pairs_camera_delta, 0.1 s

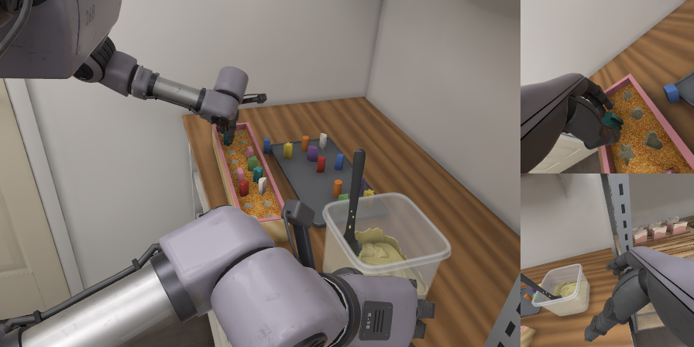R 117 133 524, 0 15 99, 99 13 -2, 96, tips 15 -12 123, 26 105 124, 5 106 125, -16 106 122, -40 102 103. L -89 -111 1256, -3 81 59, 27 58 -77, 36, tips 15 -21 124, 23 -72 125, 5 -73 125, -11 -40 66, -27 -38 59. Base. Camera 698, 3 -83 -56

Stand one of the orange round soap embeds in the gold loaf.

R: position x=+0 y=+0 z=+0 thumb thumb_x=+0 thumb_y=+0 thumb_z=+0 | L: position x=+0 y=-2 z=-1 grip=+1 thumb thumb_x=+0 thumb_y=+0 thumb_z=+0 index index_x=+0 index_y=+0 index_z=+0 middle middle_x=+0 middle_y=+1 middle_z=+0 ring ring_x=+0 ring_y=+0 ring_z=+0 little little_x=+0 little_y=+0 little_z=+0 | base forward=+0 left=+0 turn_left=+0.0
